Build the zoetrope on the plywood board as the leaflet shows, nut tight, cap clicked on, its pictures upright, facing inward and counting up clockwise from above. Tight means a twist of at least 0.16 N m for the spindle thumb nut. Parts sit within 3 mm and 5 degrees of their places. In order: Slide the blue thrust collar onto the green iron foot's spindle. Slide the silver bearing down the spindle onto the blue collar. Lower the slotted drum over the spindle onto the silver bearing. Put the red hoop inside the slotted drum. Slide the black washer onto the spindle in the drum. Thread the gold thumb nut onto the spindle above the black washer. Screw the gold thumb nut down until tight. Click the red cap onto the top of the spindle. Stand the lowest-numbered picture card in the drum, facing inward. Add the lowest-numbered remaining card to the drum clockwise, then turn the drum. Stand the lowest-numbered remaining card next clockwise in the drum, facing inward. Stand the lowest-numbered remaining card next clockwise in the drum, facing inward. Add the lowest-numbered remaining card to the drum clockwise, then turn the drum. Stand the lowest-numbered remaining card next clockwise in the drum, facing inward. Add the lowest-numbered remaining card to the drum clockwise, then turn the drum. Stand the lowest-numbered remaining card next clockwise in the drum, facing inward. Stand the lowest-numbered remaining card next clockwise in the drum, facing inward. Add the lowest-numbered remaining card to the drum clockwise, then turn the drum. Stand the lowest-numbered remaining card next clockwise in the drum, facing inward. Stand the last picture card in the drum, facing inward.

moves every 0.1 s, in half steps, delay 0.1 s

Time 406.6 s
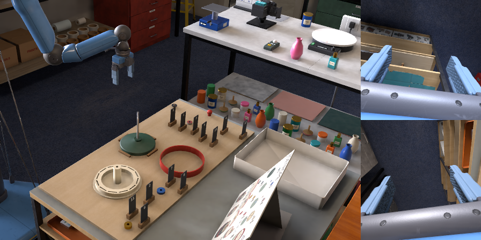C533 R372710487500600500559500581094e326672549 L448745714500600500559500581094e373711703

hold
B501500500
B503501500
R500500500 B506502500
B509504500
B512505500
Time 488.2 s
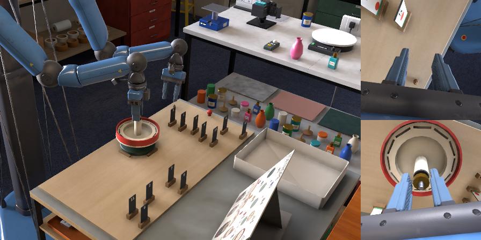C533 R473730610502600500507500600033e393686609 L504744671487594468407500538041e432700692

R500498500500394500500
R500500500500394500500
R500500500498394500500
R500500500498392500500
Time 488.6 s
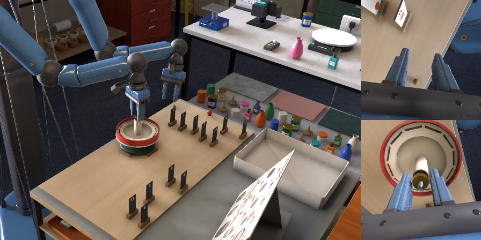C533 R473731610501600500432501573033e394686609 L504744671487594468407500538041e432700692

R498500500498394500500
R498498500498394500500
R500498500498394502500
R500500500500394502500
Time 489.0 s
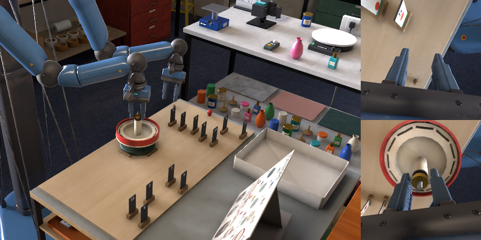C533 R473730610501600500400501500033e393686609 L504744671487594468407500538041e432700692

R500500500500394500500
R500500500498394500500
R500500500498396500500
R498498500500416500500
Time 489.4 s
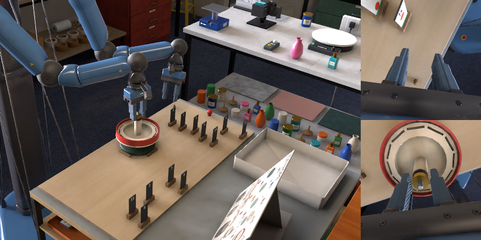C533 R473731610501600500432500427033e394686609 L504744671487594468407500538041e432700692

R498498500500442500467
R500500500500466500500
R500500500500484500500
R500500500500498500500
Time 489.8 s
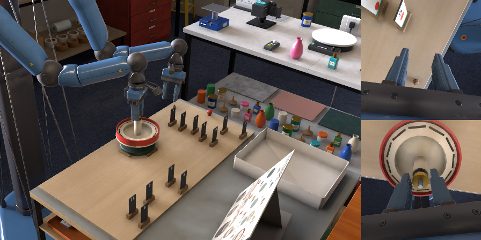C533 R473730610501600500474500404033e394686609 L504744671487594468407500538041e432700692

R500500500500508500500
R500500500500528500500
R500500500500548500500
R500500500500572500500
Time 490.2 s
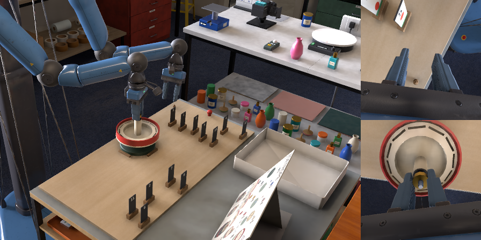C533 R473730610501600500466500406024e394686609 L504744671487594468407500538041e432700692

R500500500502592498500
R498500500502600498500
R498500500502602500500
R498500500502602500500
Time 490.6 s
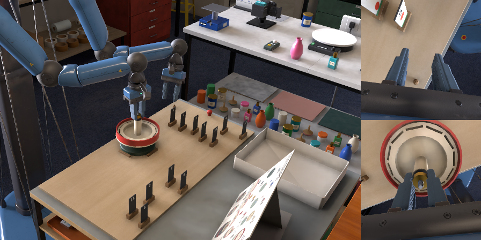C533 R473730611502600500416501446023e393686609 L504744671487594468407500538041e432700692

R498500500502602500500
R498500500502602500500
R498500500502602500500
R498500500502604500500
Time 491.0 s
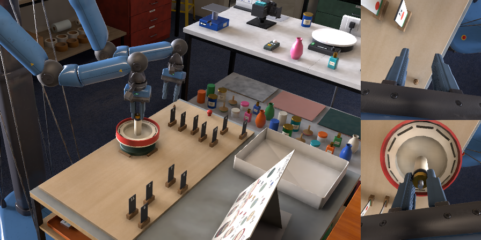C533 R473730611501600499402501521023e394686609 L504744671487594468407500538041e432700692

R496500499502602498500
R496500499502602498500
R496500499502602500500
R496500499502602500500
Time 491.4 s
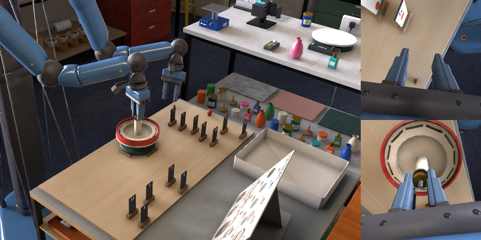C533 R473731610501600500447501584023e394686609 L504744671487594468407500538041e432700692

R496500499502602500500
R496500501502604500500
R496500501502602500500
R496500501502602500500
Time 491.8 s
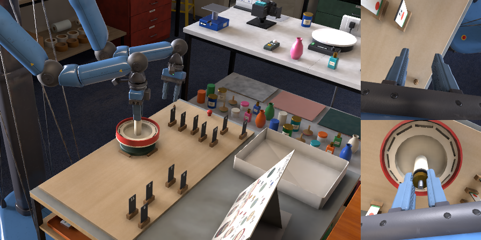C533 R473731610501600499523501597023e394686609 L504744671487594468407500538041e432700692

R496500501502602498500
R496500501502602498500
R496500501504602499500
R496500501504602499500
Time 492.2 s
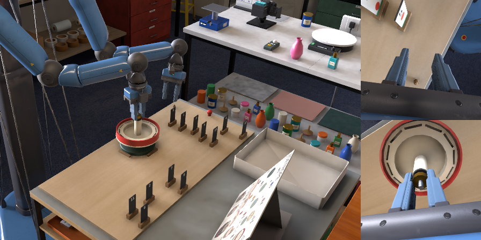C533 R473731610501600499585500553023e394686609 L504744671487594468407500538041e432700692

R498500502502602498500
R498500502502602498500
R498500502502602498500
R498500502502602498500
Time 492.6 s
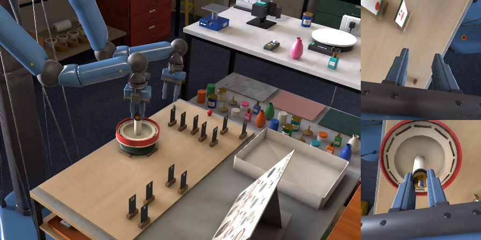C533 R473731610501600499597499477023e394686609 L504744671487594468407500538041e432700692

R498500502502602498500
R498500502502602498500
R498500502502594500500
R498500502502558500500
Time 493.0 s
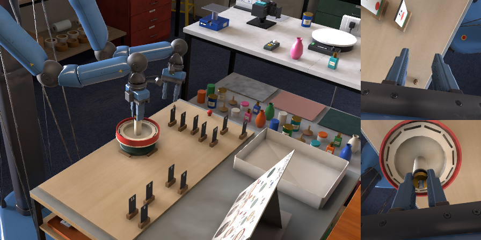C533 R473731610501600500552499415023e394686609 L504744671487594468407500538041e432700692

R498500502500520500500
hold
hold
R500500502500496500510
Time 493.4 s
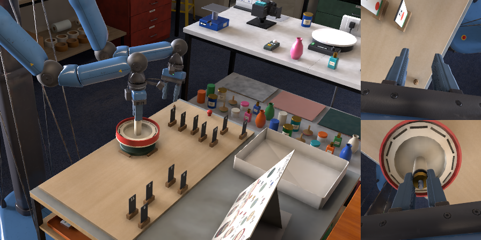C533 R473731610501600500528499404023e394686609 L504744671487594468407500538041e432700692

R500500502500490500500
R498500502500476500500
R500500500500460500500
R500498500500434500500
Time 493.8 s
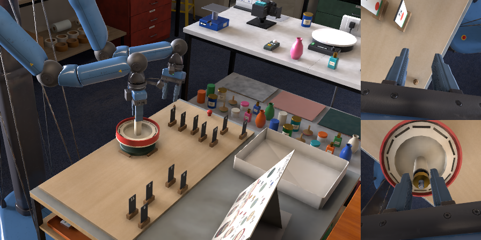C533 R473731611501600500537499407033e393686609 L504744671487594468407500538041e432700692

R500498500500408500500
R500500500498396500500
R500500498498394500500
R500498500500394500500
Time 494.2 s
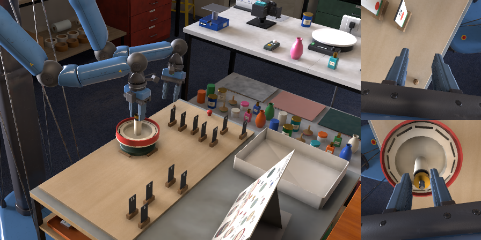C533 R473731611501600500585499448033e393686609 L504744671487594468407500538041e432700692

R500498500500394502500
R500500500498394500500
R500500500498392500500
R498500500498392500500
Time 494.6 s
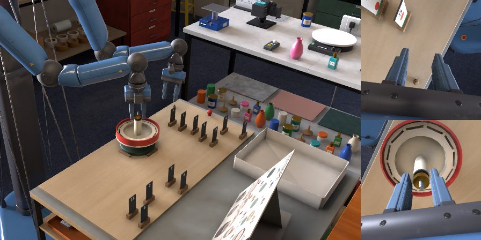C533 R473731610501600500596499526033e394686609 L504744671487594468407500538041e432700692

R498498500498394500500
R500500500500394502500
R500500500500394502500
R500498500498394500500
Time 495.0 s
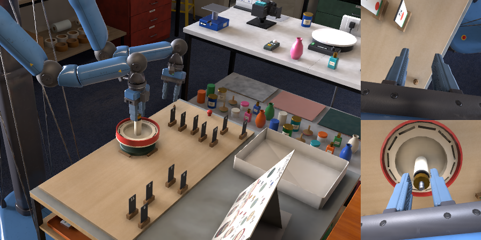C533 R473731610501600500546500589033e394686609 L504744671487594468407500538041e432700692

R500498500498394500500
R500500500498394500500
R498500500500394500500
R498500500500394500500
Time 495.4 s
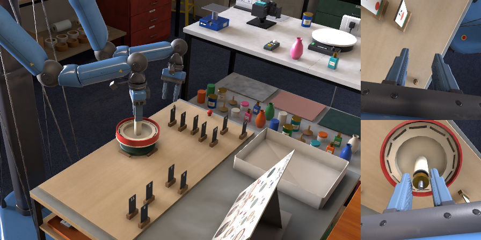C533 R473731610501600500466501594033e394686609 L504744671487594468407500538041e432700692

R500500500498394500500
R500500500498394500500
R500498502498394500500
R500498500498394500500
